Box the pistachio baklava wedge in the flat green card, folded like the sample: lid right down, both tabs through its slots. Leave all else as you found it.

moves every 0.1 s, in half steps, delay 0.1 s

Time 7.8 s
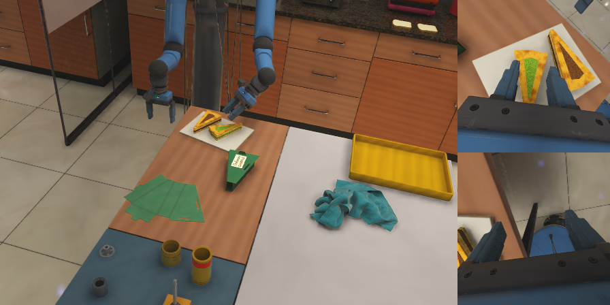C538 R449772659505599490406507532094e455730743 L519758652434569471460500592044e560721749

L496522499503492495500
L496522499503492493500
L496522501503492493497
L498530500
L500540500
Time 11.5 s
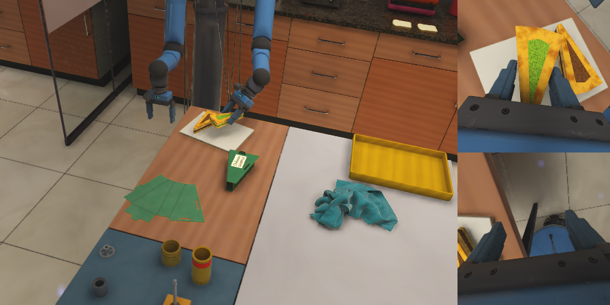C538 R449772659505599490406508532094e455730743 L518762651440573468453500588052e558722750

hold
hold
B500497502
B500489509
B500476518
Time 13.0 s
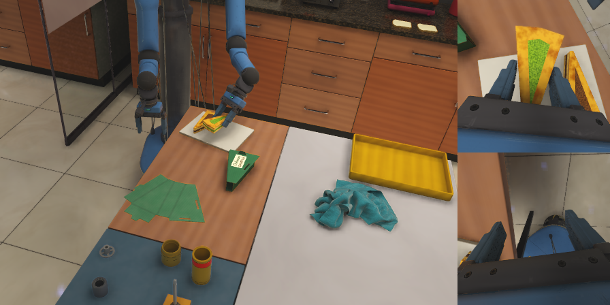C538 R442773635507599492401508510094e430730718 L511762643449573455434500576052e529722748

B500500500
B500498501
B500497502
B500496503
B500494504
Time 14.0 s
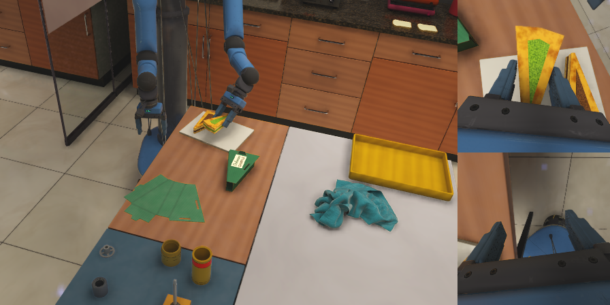C538 R443772633507599492401508508094e428730715 L512761642450573454433500574052e526722748

B500491507
B500491507
B500490507
B500490508
B499490508
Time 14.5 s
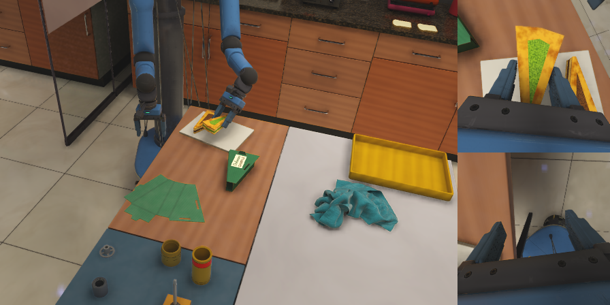C538 R442772630507599492400507505094e425730712 L511761641451573453431500572052e523722747

B499490508
B500489508
B501489509
B500490508
B500490508
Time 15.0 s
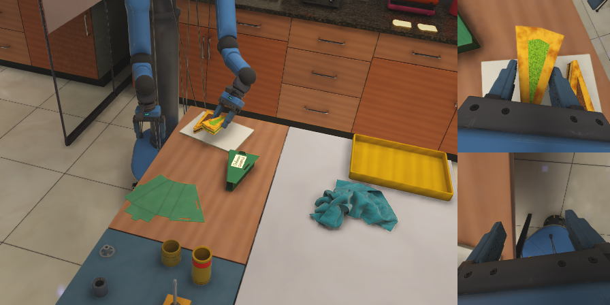C538 R442772626507599492400508502094e422730708 L510761640452573451428500570052e519722746

B500490508
B500490508
B500491507
B500491507
B500492506
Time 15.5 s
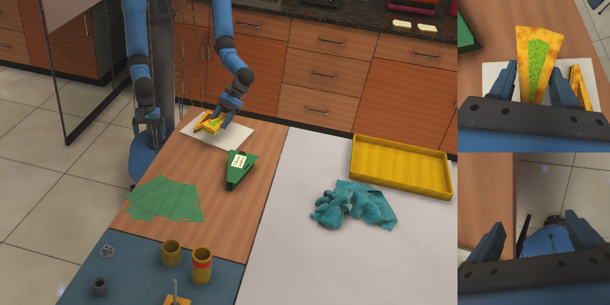C538 R442772623508599492400508499094e420730704 L510761639454573450426500568052e515722745

B500492506
B500493506
B500493505
B500494504
B500495504
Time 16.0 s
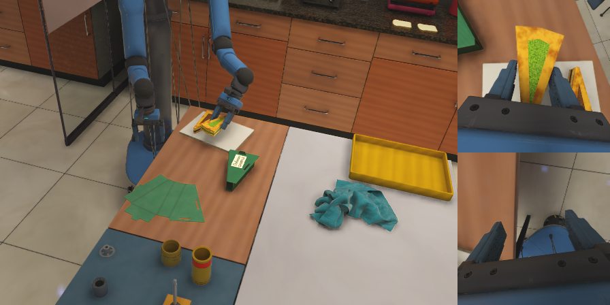C538 R442772621508599493400507497094e418730701 L509761638455573449425500566052e512722744

B500496503
B500497502
B500498502
hold
hold
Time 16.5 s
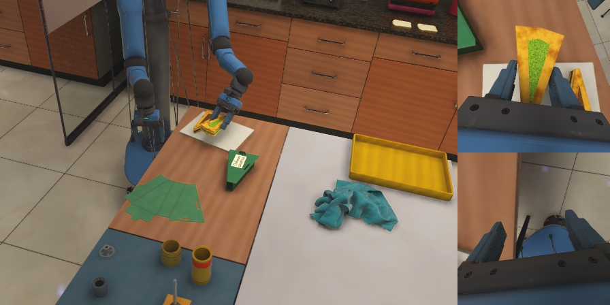C538 R442772619508599493400508496094e417730699 L509761637456573448424500565052e511722744

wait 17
B500497501
B499492502
B498485504
B498480505
B497475507
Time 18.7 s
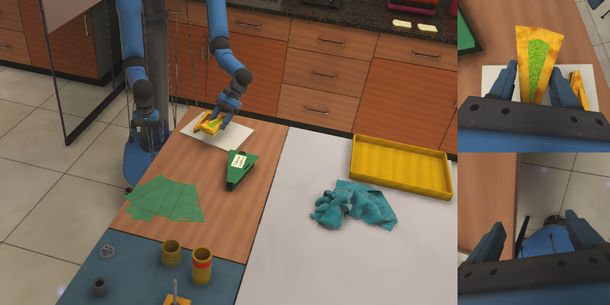C538 R441772618508599493400507495094e415730698 L508761636456573448424500565052e508722742

B496470508
B496466510
B496462511
B495458512
B495454513
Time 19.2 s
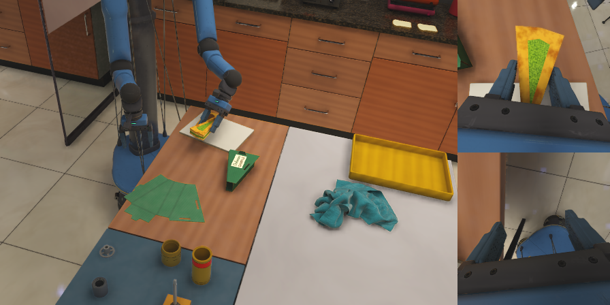C538 R430772609508599493401507492094e402730688 L497761629458573446422500562052e494722736

B495451514
B495449514
B494447515
B494445515
B494445516
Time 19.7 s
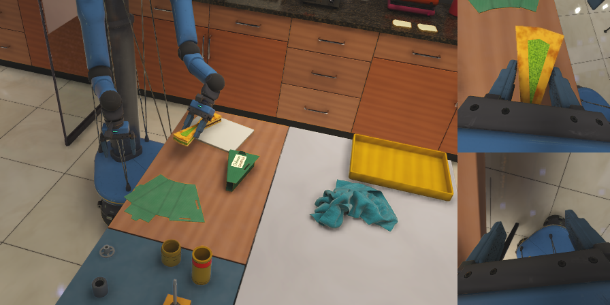C538 R415772594508599493401507486094e383730671 L480761618461573444418500558052e472722724

B494444516
B494444516
B494445515
B494447515
B494448514
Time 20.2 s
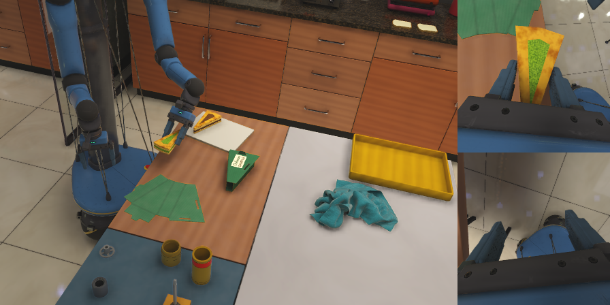C538 R399772576509599494402508480094e362730651 L462761604464573442415500553052e448722709

B495450514
B495453513
B495457512
B495460511
B496464510
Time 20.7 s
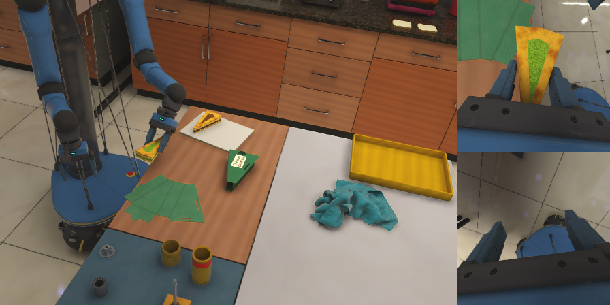C538 R386773559509599495403508475094e345730633 L448761590467573440412500548052e427722695

B497469509
B497474508
B497479506
B498484504
B499489503
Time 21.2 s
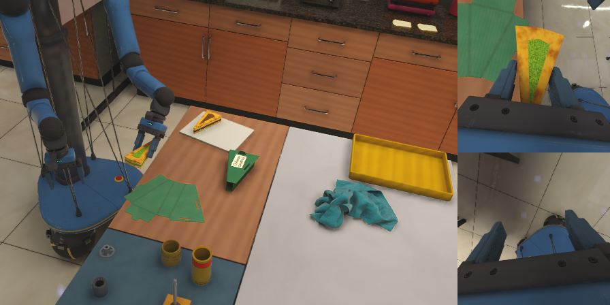C538 R378773549509599495404508472094e335730621 L439762582469573439411500545052e415722686

B500494502
B501497501
B505497500
B510493500
B515488500
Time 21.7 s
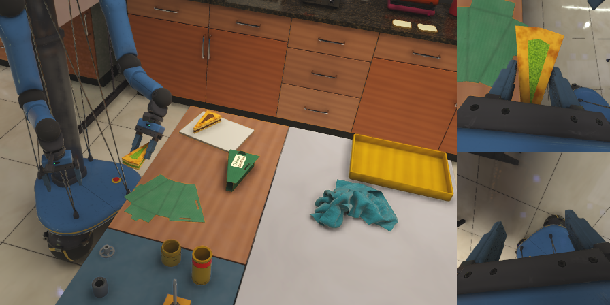C538 R377772547509599495404508472094e334730618 L438761580470573439411500545052e414722683

B519483500
B523480499
B527477499
B529475500
B531474501
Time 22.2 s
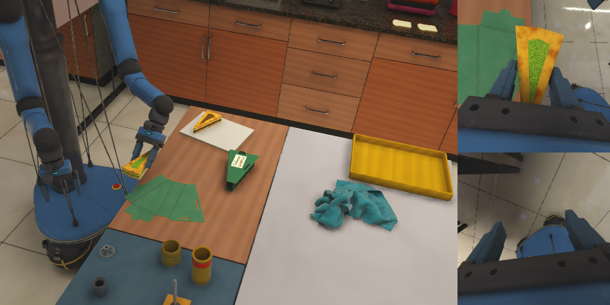C538 R380772532509599495404508472094e336730603 L441761565470573439411500545052e417722669

B533473500
B535472499
B536471500
B535471500
B534471500
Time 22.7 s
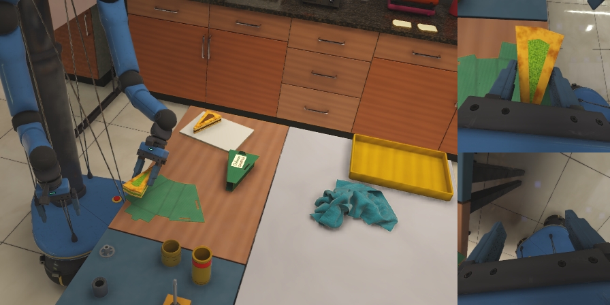C538 R385772508509599495404508472094e341730579 L446761541469573439411500545052e422722645

B533472500
B531474500
B528477500
B524480500
B521483500
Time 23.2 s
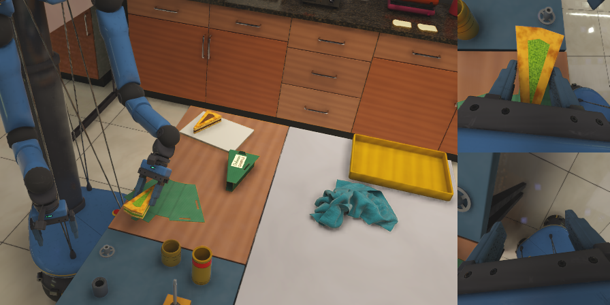C538 R390773485509599495404508472094e346730556 L450762518469573439411500545052e426722622

B517486500
B512490500
B507494500
hold
hold
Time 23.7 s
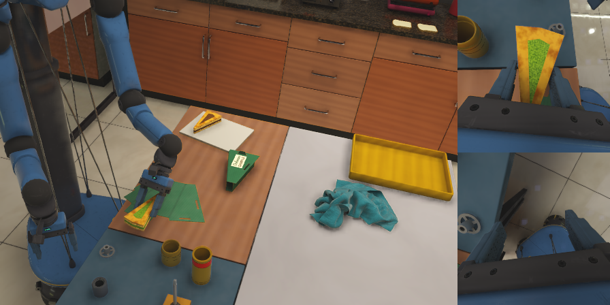C538 R392773474509599495404508472094e348730546 L453762507469573439411500545052e428722611

hold
hold
hold
hold
R514474508480498491460 L503492530
